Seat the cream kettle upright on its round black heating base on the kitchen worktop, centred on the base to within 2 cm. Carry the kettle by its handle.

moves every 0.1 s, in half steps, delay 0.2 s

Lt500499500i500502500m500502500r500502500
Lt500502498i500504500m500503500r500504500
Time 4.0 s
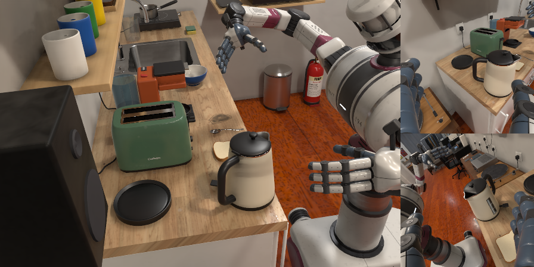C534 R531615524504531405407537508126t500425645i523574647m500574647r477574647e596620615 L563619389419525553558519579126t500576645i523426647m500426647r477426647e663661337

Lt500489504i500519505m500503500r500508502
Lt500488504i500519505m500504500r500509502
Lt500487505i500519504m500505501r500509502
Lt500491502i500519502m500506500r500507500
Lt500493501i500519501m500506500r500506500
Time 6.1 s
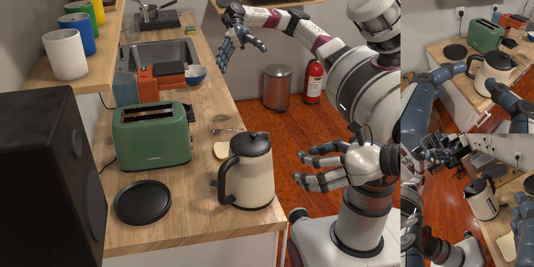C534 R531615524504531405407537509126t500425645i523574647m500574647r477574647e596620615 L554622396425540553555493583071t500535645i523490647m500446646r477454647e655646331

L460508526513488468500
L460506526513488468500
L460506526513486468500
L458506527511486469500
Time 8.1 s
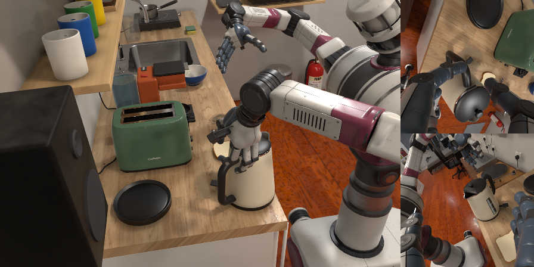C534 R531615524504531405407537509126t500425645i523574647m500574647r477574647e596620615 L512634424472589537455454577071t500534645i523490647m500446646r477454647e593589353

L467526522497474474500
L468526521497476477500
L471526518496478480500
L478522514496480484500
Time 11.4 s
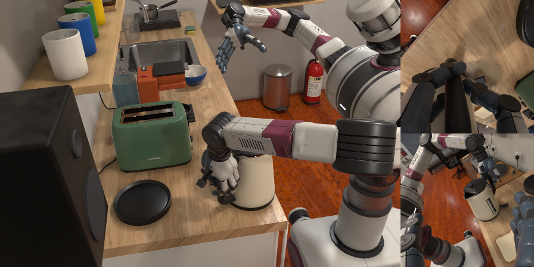C534 R531615524504531405407537509126t500425645i523574647m500574647r477574647e596620615 L505673436492596527422478558019t500500638i523489648m500463648r477489640e569597372

Lt500481489i500504497r500513490
hold
Li500503499r500509496
Li500503500m500519499r500511489
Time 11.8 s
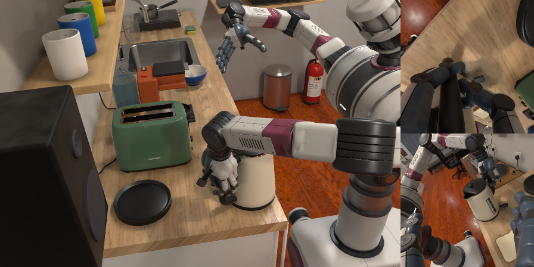C534 R531615524504531405407537509126t500425645i523574647m500574647r477574647e596620615 L505673436493596527422478558018t500493637i523489647m500457648r477506629e569597372

Li500503501r500511489
Lr500510488
Li500501501r500509488
Li500499500r500508487
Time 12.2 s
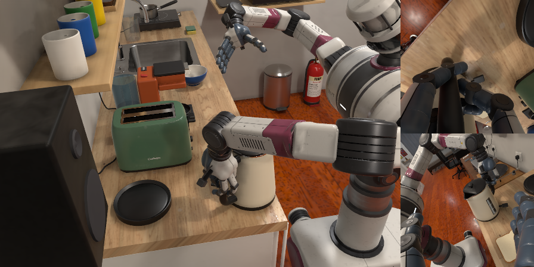C534 R531615524504531405407537509126t500425645i523574647m500574647r477574647e596620615 L505673436492596527422477558018t500493638i523492647m500457648r477516619e569597372

Li500498499r500508487
Li500496498r500507487
hold
hold
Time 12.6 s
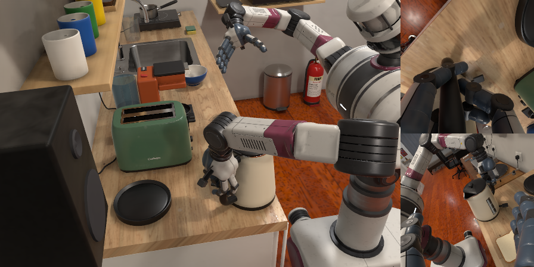C534 R531615524504531405407537509126t500425645i523574647m500574647r477574647e596620615 L505673436491596528422476558018t500493638i523492646m500457648r477523608e570597371

hold
L499502498503496489500
L499500498509496484500
L497494499513496482500i500501502r500497497
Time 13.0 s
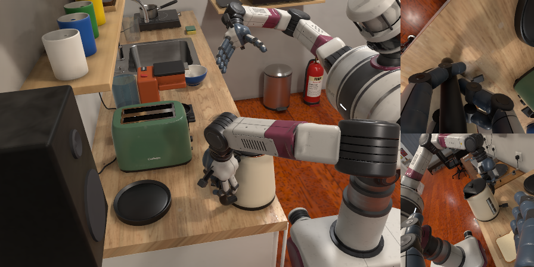C534 R531615524504531405407537509126t500425645i523574647m500574647r477574647e596620615 L505673436491595528422476558018t500493638i523489645m500457648r477524603e570597371

L500484500513496482500i500505501r500496498
L500472500i500508501m500517499r500495499
L502460499m500515499r500498497
L502450499i500505501r500500493
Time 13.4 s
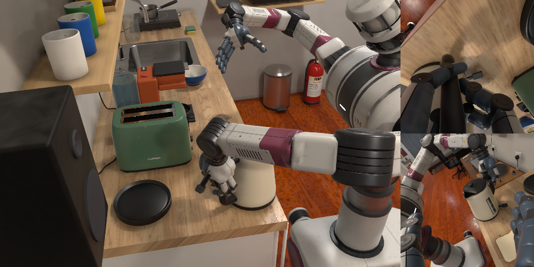C534 R531615524504531405407537509126t500425645i523574647m500574647r477574647e596620615 L505672436499594535419478554017t500494639i523491646m500460648r477520603e569601370

L502438499505498488500i500500502m500512499r500504490
L502442499
L502454499
L502474499
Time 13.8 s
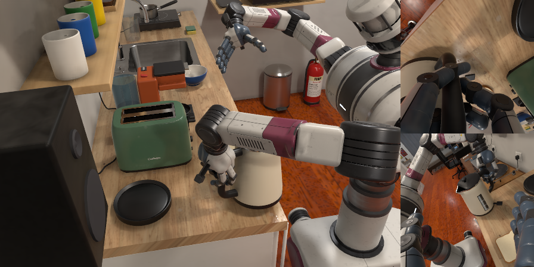C534 R531615524504531405407537509126t500425645i523574647m500574647r477574647e596620615 L505662436498593536418478553015t500495639i523495647m500461649r477518602e570597370

hold
hold
hold
L504492498504500491500
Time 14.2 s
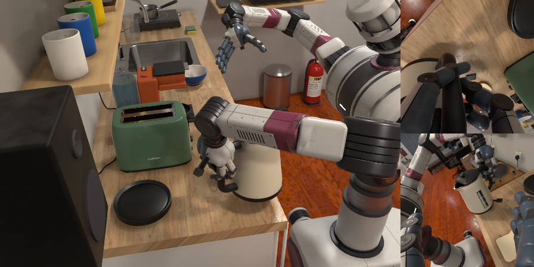C534 R531615524504531405407537509126t500425645i523574647m500574647r477574647e596620615 L505659436499593536418479553015t500495639i523495647m500461649r477519602e571595371

hold
L497492495504498491500
L486490491504492491500
L475488484504484491500
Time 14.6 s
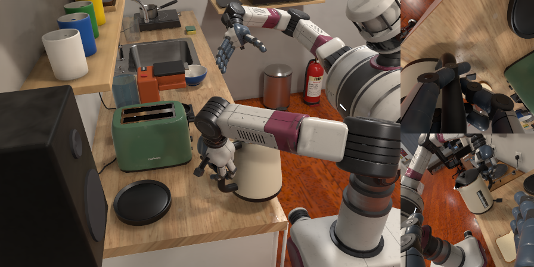C534 R531615524504531405407537509126t500425645i523574647m500574647r477574647e596620615 L505659436499593536418478553015t500495639i523495647m500461649r477519602e571595370

L464486476504476491500
L454486470506470490500
L446484468507466492500
L445484468506464494500
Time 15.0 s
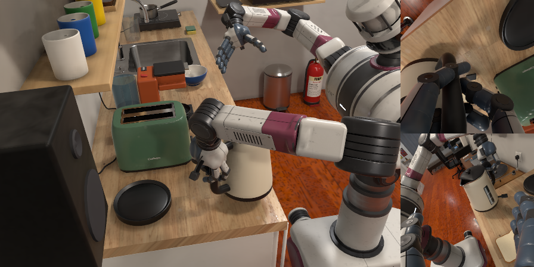C534 R531615524504531405407537509126t500425645i523574647m500574647r477574647e596620615 L498657432494593536412478542015t500495639i523495647m500461649r477519602e570595371

L445486468504464495500
L445488470504464495500
L446488472504464495500
L447490474506462494500
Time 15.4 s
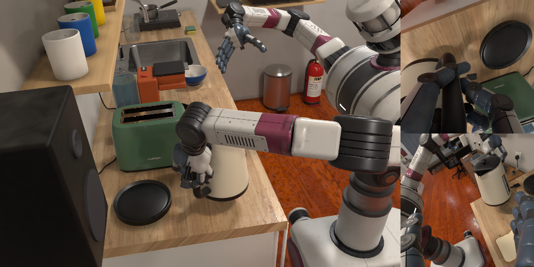C534 R531615524504531405407537509126t500425645i523574647m500574647r477574647e596620615 L485656425483593533404477518015t500495639i523495647m500461649r477519602e568596374

L449492477506462494500
L451492481506462494500
L454494482506464494500
L457496484507464496500
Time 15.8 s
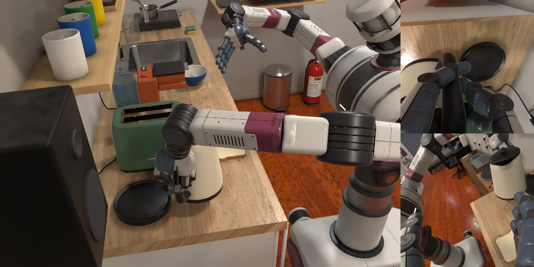C534 R531615524504531405407537509126t500425645i523574647m500574647r477574647e596620615 L473656420475593527403476491015t500495639i523495647m500461649r477519602e564598380

L461498487507462496500
L466500491508462498500
L468500495508464498500
L473504496508464498500
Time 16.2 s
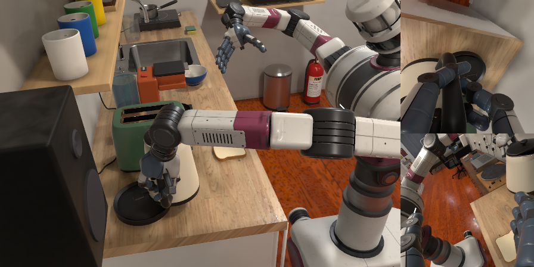C534 R531615524504531405407537509126t500425645i523574647m500574647r477574647e596620615 L463657416470594518409477466015t500495639i523495647m500461649r477519602e559601389

L477506499509464500500
L482506501509466500500
L486506503509468500500
L491504505509474500500
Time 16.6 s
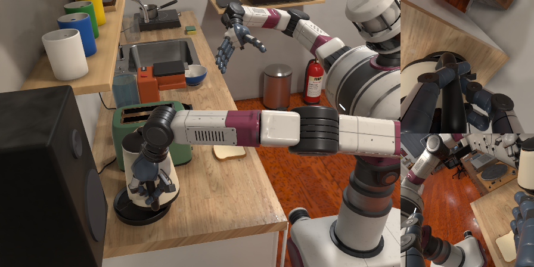C534 R531615524504531405407537509126t500425645i523574647m500574647r477574647e596620615 L456660415466594509421477443015t500495639i523495647m500461649r477519602e555605398

L496502505510480502500
L499496503508488502500
hold
L503492501512500505500
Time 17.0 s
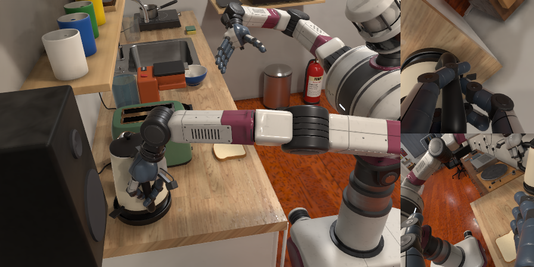C534 R531615524504531405407537509126t500425645i523574647m500574647r477574647e596620615 L454663416465594502433476430015t500495639i523495647m500461649r477519602e553609404

L503492501514500506500
L502488499
hold
L501490502512500505500
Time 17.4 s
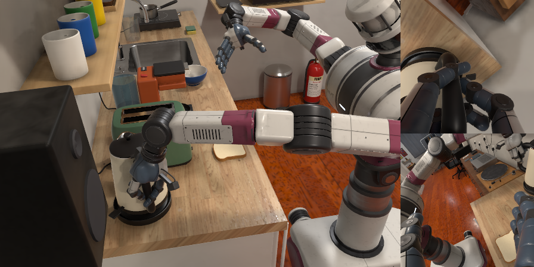C534 R531615524504531405407537509126t500425645i523574647m500574647r477574647e596620615 L454663416464593502434476429015t500495639i523495647m500461649r477519602e554608403

L503492501
hold
L502490499513500502500
hold
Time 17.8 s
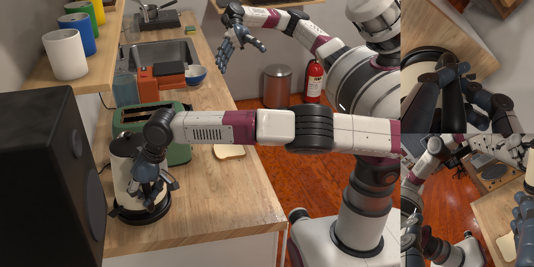C534 R531615524504531405407537509126t500425645i523574647m500574647r477574647e596620615 L454663416463593503434476429015t500495639i523495647m500461649r477519602e554607401

hold
L504500498512500505500
L504510498
L502516499
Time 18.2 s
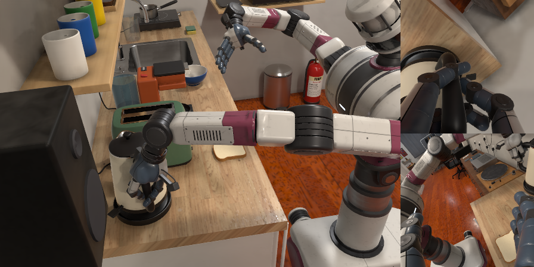C534 R531615524504531405407537509126t500425645i523574647m500574647r477574647e596620615 L454663416463593504434477429015t500495639i523495647m500461649r477519602e554607401

L501514502
L502510504
L503502501
L504498498505500502500
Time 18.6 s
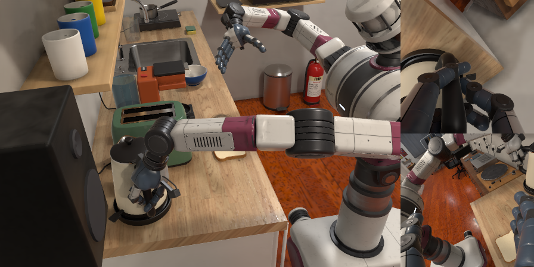C534 R531615524504531405407537509126t500425645i523574647m500574647r477574647e596620615 L454668416462592504434476429015t500495639i523495647m500461649r477519602e554608399

L504498500502500499500
L503498501
Li500492499r500503492
hold
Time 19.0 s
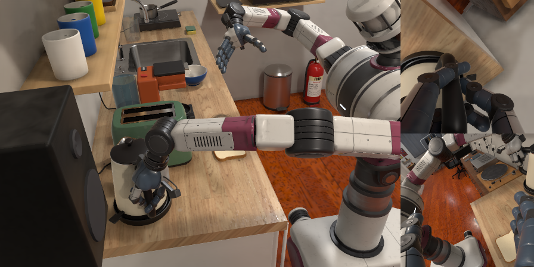C534 R531615524504531405407537509126t500425645i523574647m500574647r477574647e596620615 L454669416463593502434475429015t500495639i523495647m500461649r477519600e554608400

Li500492499r500504492
L500504500495500498500t500502499i500487502m500523498r500497519
L499504498t500541506i500477503m500520497r500443551
Lt500553504i500466502m500514497r500430546
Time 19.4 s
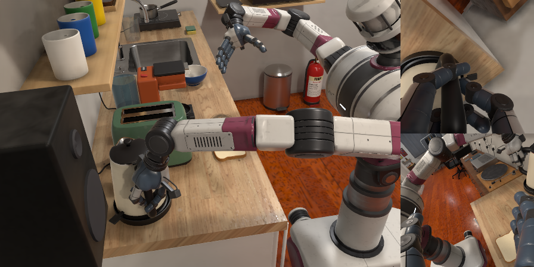C534 R531615524504531405407537509126t500425645i523574647m500574647r477574647e596620615 L454669416462593502434475429015t500494639i523495644m500460649r477519600e554608400

Lt500552502i500453501m500506497r500430523
Lt500535499i500441497m500497497r500466501
Lt500520500i500441495m500495498r500485497
Lt500510501i500458495m500495499r500497499
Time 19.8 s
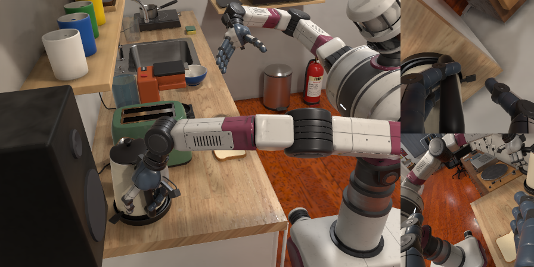C534 R531615523504531405407537509126t500425645i523574647m500574647r477574647e596620615 L454669415463593501434474430069t500541644i523479643m500454648r477453648e554609401

Lt500504501i500499502m500492500
Li500516505m500494500
L502500499i500518505
Lm500498500e498494505
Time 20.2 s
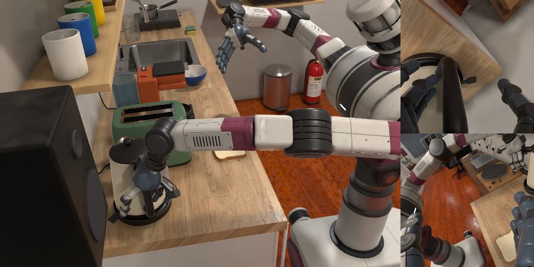C534 R531615524504531405407537509126t500425645i523574647m500574647r477574647e596620615 L454669416463593501434474430086t500555645i523432643m500450646r477447647e554609402

Li500505501
L500498500
hold
hold
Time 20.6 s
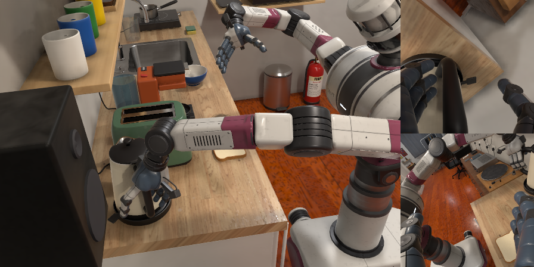C534 R531615524504531405407537509126t500425645i523574647m500574647r477574647e596620615 L454669416463593501434474430089t500555645i523446646m500448646r477447647e554609402

hold
L502498499
hold
L501498497
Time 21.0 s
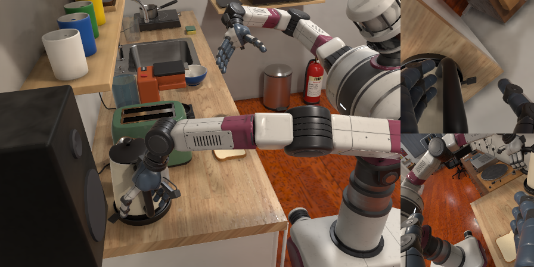C534 R531615524504531405407537509126t500425645i523574647m500574647r477574647e596620615 L454669416463593501434474430089t500555645i523447646m500448646r477447647e554609402

L501492497
L502482495
L504462491
L507442487
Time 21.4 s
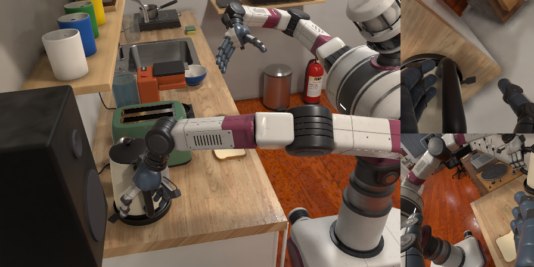C534 R531615524504531405407537509126t500425645i523574647m500574647r477574647e596620615 L454668415463593501434474430089t500555645i523447646m500448646r477447647e554608401

L508422482
L511410478
L513406473
L514408467
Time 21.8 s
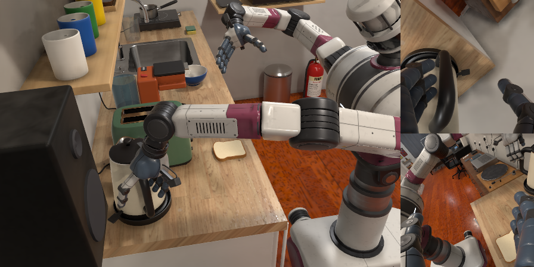C534 R531615524504531405407537508126t500425645i523574647m500574647r477574647e596620615 L456655412463593501434474430089t500555645i523447646m500448646r477447647e556603400

L519422456
L524440448
L525460446
L522476452
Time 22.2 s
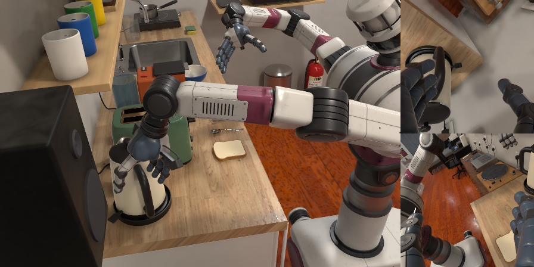C534 R531615524504531405407537508126t500425645i523574647m500574647r477574647e596620615 L459637404463593501434474430089t500555645i523447646m500448646r477446647e559597399

L513490473
hold
hold
hold
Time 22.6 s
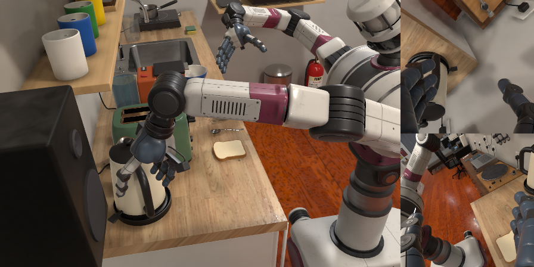C534 R531615524504531405407537509126t500425645i523574647m500574647r477574647e596620615 L463632396463593501434474430089t500555645i523447646m500448646r477447647e563592391

hold
hold
hold
hold
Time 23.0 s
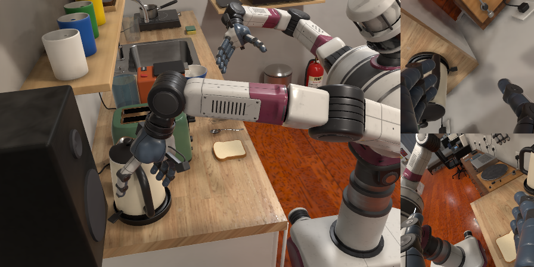C534 R531615524504531405407537509126t500425645i523574647m500574647r477574647e596620615 L463632396463593501434474430089t500555645i523447646m500448646r477447647e563592392

hold
hold
hold
hold
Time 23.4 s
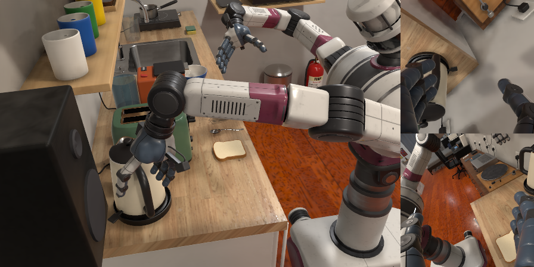C534 R531615524504531405407537509126t500425645i523574647m500574647r477574647e596620615 L463632396463593501434474430089t500555645i523447646m500448646r477447647e563592392

done
